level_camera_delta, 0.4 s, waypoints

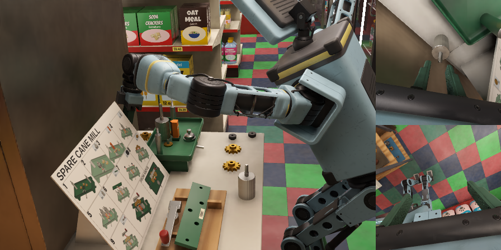R 358 442 1783, 0 100 0, 42 0 91, 110. L -244 592 1250, -26 96 -13, 39 -1 -92, 30. Base. Camera 741, -3 44 90, 100 7 0

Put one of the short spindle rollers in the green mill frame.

R500500500 L497508498500480502500 B500500500
